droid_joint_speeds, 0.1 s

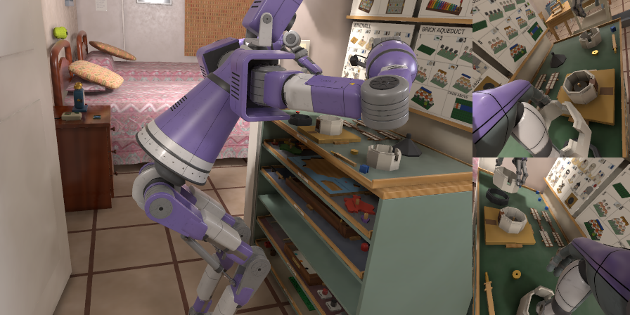R joints 126 66 -70 125 93 -71 16, 460 -158 977, 1 0 -100, 71 71 0, 51, tips 15 14 125, 24 80 125, 6 80 125, -10 40 66. L joints 145 82 -96 114 108 -67 -16, 467 284 959, 0 1 -100, -68 74 1, 93, tips 15 5 125, 23 -103 125, 7 -102 126, -10 -43 56. Torso joints 302. Base. Camera -306 -1131 1235, 30 89 -35, 95 -30 5

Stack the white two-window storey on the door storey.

[0.00, 0.00, -0.01, 0.01, -0.01, 0.00, 0.01, 0.47, 0.000, 0.000, 0.000, 0.000, 0.000, 0.000, 0.000, 0.000, 0.000, 0.000, 0.000, 0.000, -0.18, -0.61, 0.18, -0.16, 0.39, -0.01, -0.46, 0.19, 0.000, 0.000, 0.000, 0.000, 0.000, 0.000, 0.000, 0.000, 0.000, 0.000, 0.000, 0.000, 0.003, 0.000, 0.000, 0.00]
